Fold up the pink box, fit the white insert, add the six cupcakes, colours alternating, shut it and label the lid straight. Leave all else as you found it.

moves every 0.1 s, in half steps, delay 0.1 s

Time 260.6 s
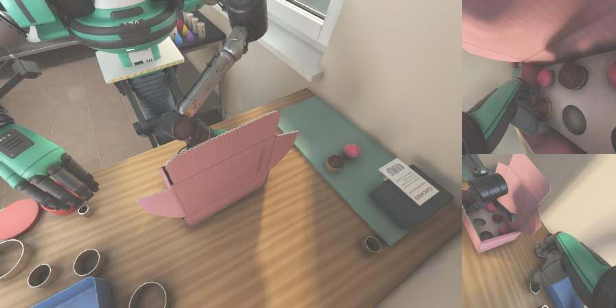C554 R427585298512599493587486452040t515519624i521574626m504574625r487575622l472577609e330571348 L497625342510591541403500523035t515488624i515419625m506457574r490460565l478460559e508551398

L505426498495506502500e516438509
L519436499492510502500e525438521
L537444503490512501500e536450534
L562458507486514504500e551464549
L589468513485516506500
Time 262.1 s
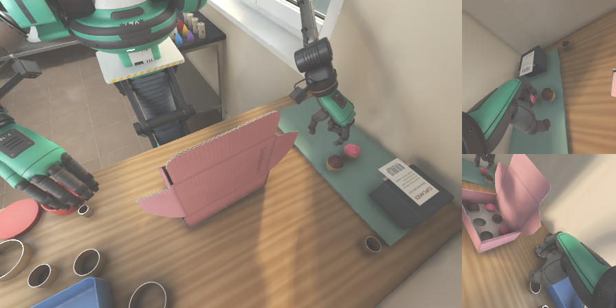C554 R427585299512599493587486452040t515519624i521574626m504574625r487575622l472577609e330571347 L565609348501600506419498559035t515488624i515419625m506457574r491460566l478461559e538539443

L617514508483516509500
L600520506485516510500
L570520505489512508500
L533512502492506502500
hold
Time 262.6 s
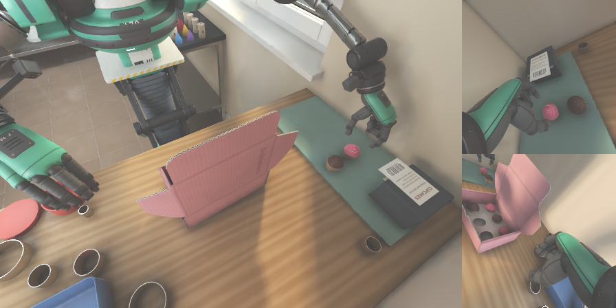C554 R428585299512599493587486452040t515519624i521574626m504574625r487575622l472577609e330571348 L590613350494600495427499569035t515488624i515419625m506457574r491460566l478461559e538546444

hold
L497500498
hold
L499502497
L499500497
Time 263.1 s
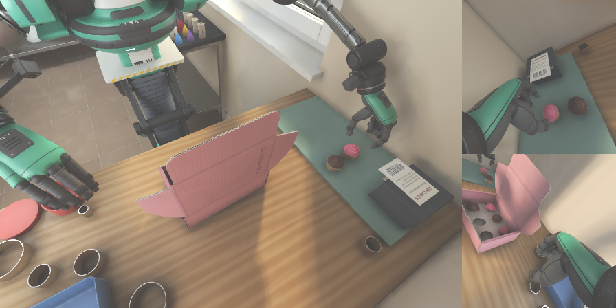C554 R427585299512599493587486452040t515519624i521574626m504574625r487575622l472577609e330571348 L590613350494600494427500569035t515488624i515419625m506457574r491460566l478461559e538546444

hold
hold
hold
L496520503t500502500i500498500
L495542504
L498550503
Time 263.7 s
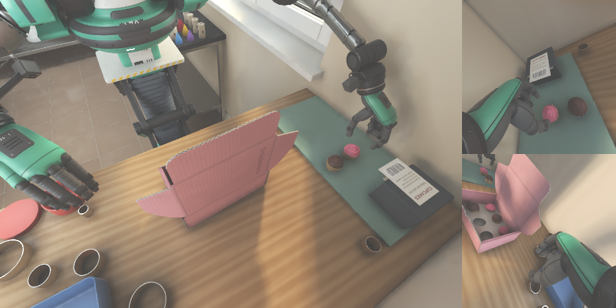C554 R427585299512599493587486452040t515519624i521574626m504574625r487575622l472577609e330571348 L590614349494600493427500569035t515488624i515419625m506457574r491460566l478461559e538547444

L501542503e499510490
L501538503
L500534500
L498522499
hold
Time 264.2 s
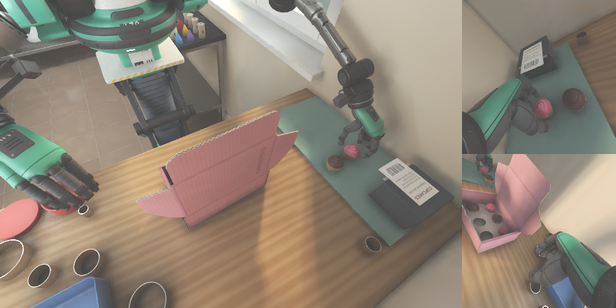C554 R427585299512599493587486452040t515519624i521574626m504574625r487575622l472577609e330571347 L590625350494600493427500569037t515489624i515417625m506457574r491460566l478461559e537551442

hold
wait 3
L502498501
hold
L501498503
hold
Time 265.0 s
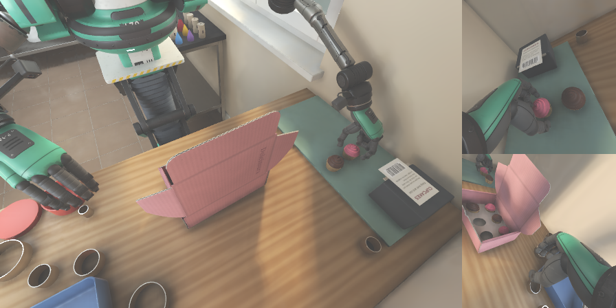C554 R427585299512599493587486452040t515519624i521574626m504574625r487575622l472577609e330571347 L590626350494600493427500569037t515489624i515417625m506457574r491460566l478461559e537551441

hold
L502498501t500497500i500503500
Lt500491500i500509500
L502500501t500488500i500512500
L501502503t500497500i500503500
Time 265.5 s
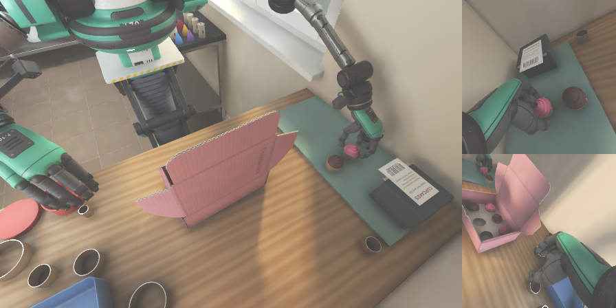C554 R427585299512599493587486452040t515519624i521574626m504574625r487575622l472577609e330571347 L590626350494600493427500569029t515484624i515423625m506457574r491460566l478461559e537551442

L499504502t500496500i501504500m500500497r500499498l501500498
Lr500500497
L500504500t500495499i501506499m500500497l501500497
Lt501494499i501506499m500500497r500500497
Lm500500497l500500498
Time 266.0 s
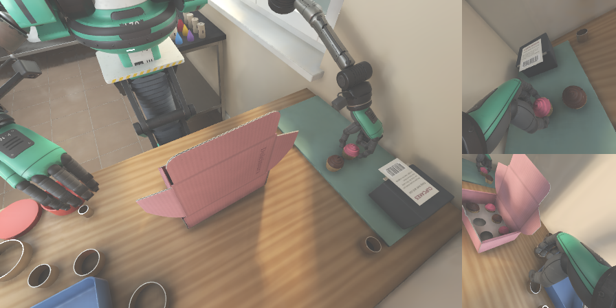C554 R427585299512599493587486452040t515519624i521574626m504574625r487575622l472577609e330571347 L590627351494600493427500569026t515482624i515426625m506457571r491460563l479461557e537551442

Li500505500m500500497r499499498l500499498
Lm500499498r499499498
Lm500499498
hold
Lt500494499i500506499r500499499l500500499
L500496500
L500474500
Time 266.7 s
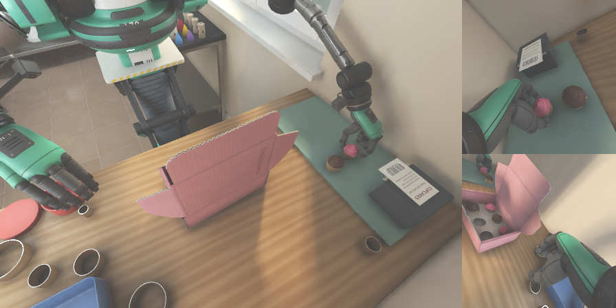C554 R427585299512599493587486452040t515519624i521574626m504574625r487575622l472577609e330571347 L590627351494600493427500569024t515481624i515427625m506456566r490459560l479460554e537551442

L497450501500502500500
L484448500500508500500
L466458499500516500500
L435466498500528500500
L404468495500536500500e505480544
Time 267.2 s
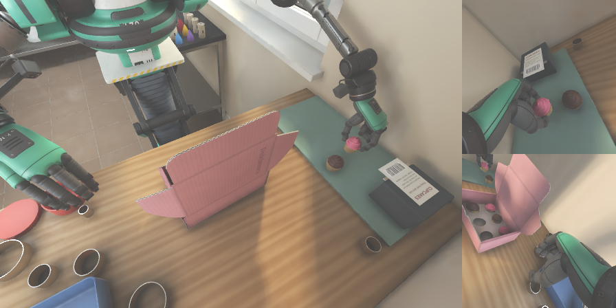C554 R427585299512599493587486452040t515519624i521574626m504574625r487575622l472577609e330571347 L587618350494600494432500573023t515480624i514427625m506456566r490458559l478460553e538548446

L386470495500538500500e504484541
L383472496499538502500e502486538
L382472494499538502500
L383472492499536502500
L382470489499536502500
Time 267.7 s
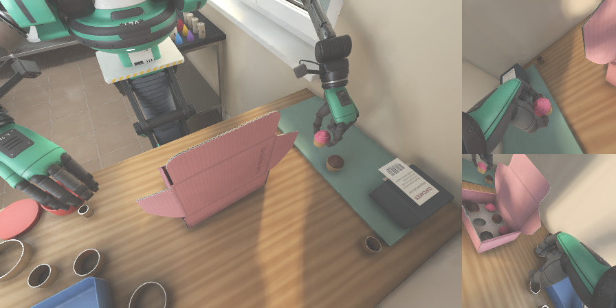C554 R427585299512599493587486452040t515519624i521574626m504574625r487575622l472577609e330571347 L559610350492600496459501591023t515480624i514428625m506456566r490458559l478460553e539544456

L383470487500538500500
L382472482500538500500e500488488
L382476477501538503500e499488477
L384484474501538503500e498492462
L383492471500538500500e496496450
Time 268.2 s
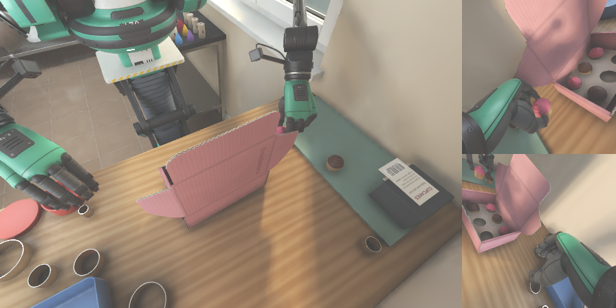C554 R427585299512599493587486452040t515519624i521574626m504574625r487575622l472577609e330571347 L528603346491600498491501600023t515479624i514428625m506456566r490458559l478460553e539542455

L384504469500538500500e494498446
L385514468502536501500e489502434
L388526467502534501500e486508430
L392540467500536500500e480516425
L400554469500538500500
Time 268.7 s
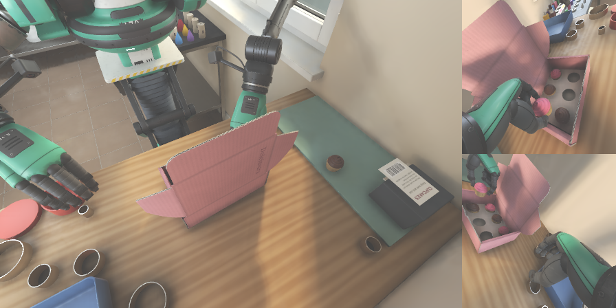C554 R427585299512599493587486452040t515519624i521574626m504574625r487575622l472577609e330571347 L498605338492600502524500597023t515479624i514428625m506456566r490458559l478460553e537542439

L413554472499538502500
L446542486502524501500
L482514495
L500500500
L503500504497500501500
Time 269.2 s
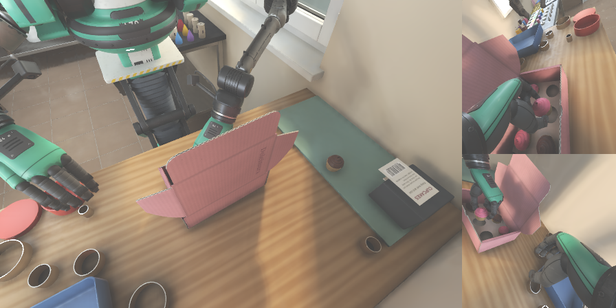C554 R427585298512599493587486452040t515519624i521574626m504574625r487575622l472577609e330571348 L480616333492600505548499588023t515479624i514428625m506456566r490458559l478460553e532548425

hold
L500498500
hold
hold
L503516502
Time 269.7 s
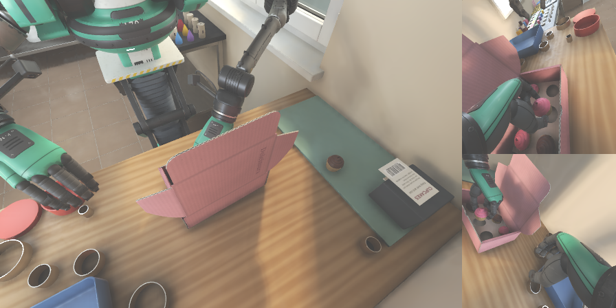C554 R427585298512599493587486452040t515519624i521574626m504574625r487575622l472577609e330571348 L480616333492600504548500588022t515479624i514428625m506456566r490458559l478460553e532548426

L506532506
L506540506t499495500i501505499
L503538502
L502532501e497508494
L500524500
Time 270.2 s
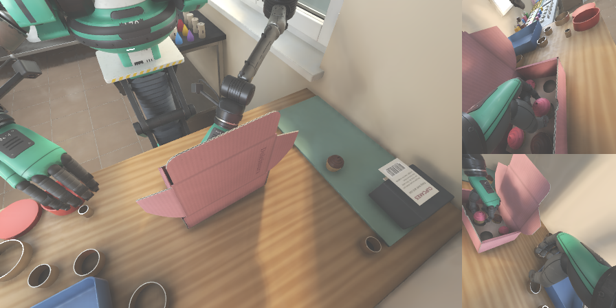C554 R427585299512599493587486452040t515519624i521574626m504574625r487575622l472577609e330571348 L481623334492600504548500588022t514479624i515428625m506456566r490458559l478460553e532551426

L500512500
L499504502
hold
hold
Lt501496500i501503500
Lt500499500i500501500
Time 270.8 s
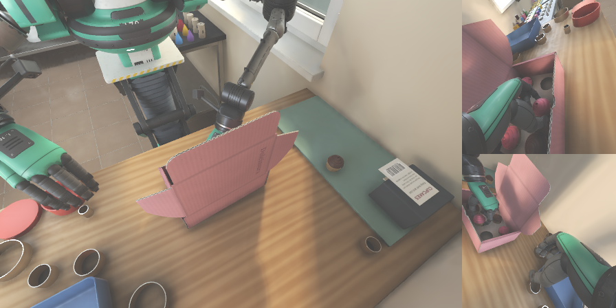C554 R427585299512599493587486452040t515519624i521574626m504574625r487575622l472577609e330571347 L481627334492600504548500588022t514479624i515428625m506456566r490458559l478460553e531552425

Lt500501500i500499500
Lt500502500i500499500
Lt500502500i500498500
Lt500502500i500498500
Lt500506500i500494500m500500501r500500501l500500501
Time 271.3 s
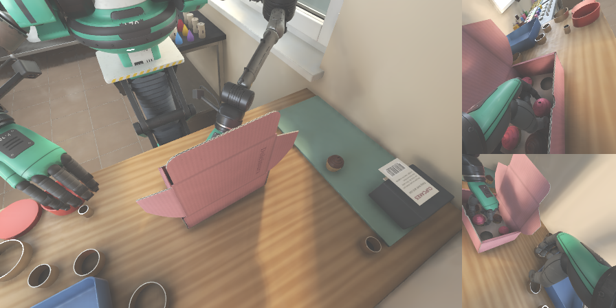C554 R427585299512599493587486452040t515519624i521574626m504574625r487575622l472577609e330571347 L481627334492600504548500588026t514482624i515426625m506456566r490458559l478460553e531552425

Lt501506500i500494500m500501504r500500502l500501503
Lm500500506l500501504
Li500498500m500500506r500500502l501501504
L500494500r500500502
L500470500r500500502
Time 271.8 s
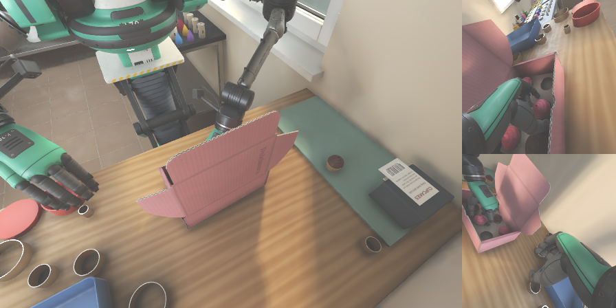C554 R427585299512599493587486452040t515519624i521574626m504574625r487575622l472577609e330571347 L481626334492600504548500588035t515488624i515419625m506456573r490458562l479461558e531552425

L500444500m500500501r500500502l500500501
L503442502500496500500r500500502
L515452506501490503500l500500501
L545456514501478507500r500501501
L579456523499464511500r500501501e524478564
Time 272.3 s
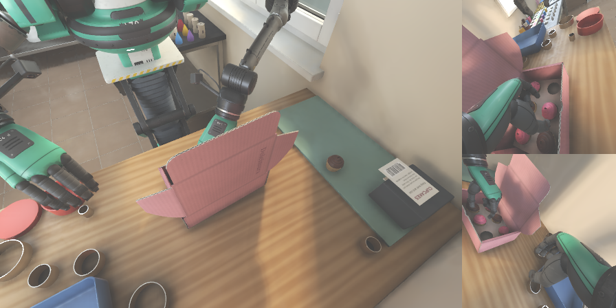C554 R427585298512599493587486452040t515519624i521574626m504574625r487575622l472577609e330571347 L483614335491600503543501590035t515488624i515419625m506456574r490459565l478461560e533548428

L603462533498456512500e526480581
L612474538498454512500r500501501e521490585
L616488538498454512500e515500584
L618494534498454512500
L621502529498454512500
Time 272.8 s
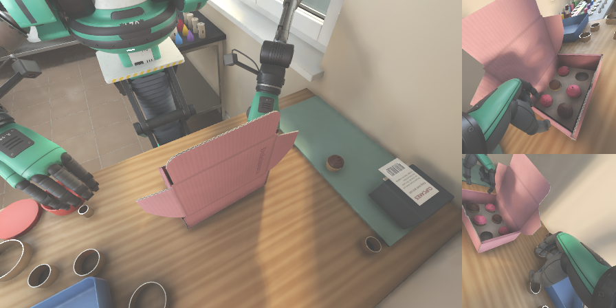C554 R427585299512599493587486452040t515519624i521574626m504574625r487575622l472577609e330571347 L511607343480598495504506600035t515488624i515419625m506456574r490460566l478461560e539544448

L622506523498454512500
L622508511498454512500
L623508502498456512500
L621506492498458512500e500500491
L620504487498458512500e500498479
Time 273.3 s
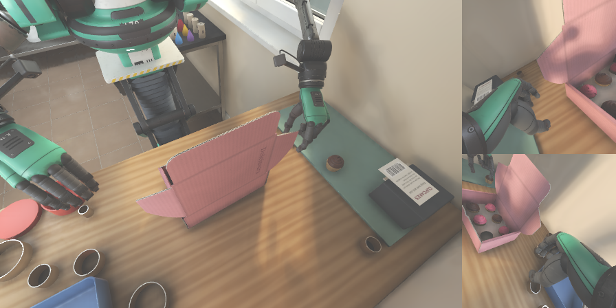C554 R427585299512599493587486452040t515519624i521574626m504574625r487575622l472577609e330571348 L543609345472595483463506593035t515488624i515419625m506456574r490460566l479461560e539547459

L618504481499458511500
L613508478499460511500
L596516480499462511500
L575520485500464509500
L542514491500478504500
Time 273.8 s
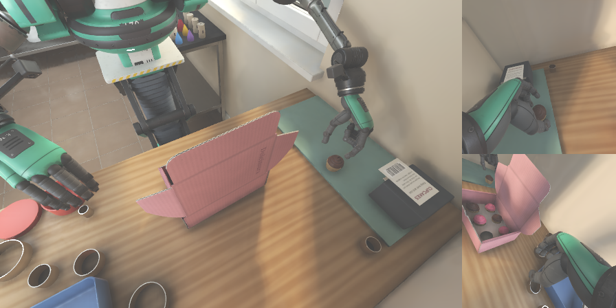C554 R428585299512599493587486452040t515519624i521574626m504574625r487575622l472577609e330571347 L571611340470591472432501574035t515488624i515419625m506456574r490460566l479461560e539548450

L514506496
L501500498500498500500
hold
hold
hold
hold
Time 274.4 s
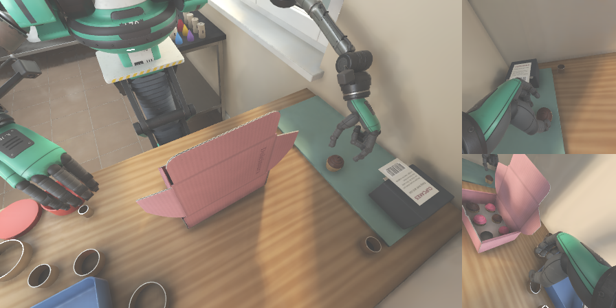C554 R427585299512599493587486452040t515519624i521574626m504574625r487575622l472577609e330571347 L575613339471591470427499569035t515488624i515419625m506456574r490460566l478461560e538549447

L498520503t500501500i500498500
L499540506
L501548507
L501544503
L501540503e497510489
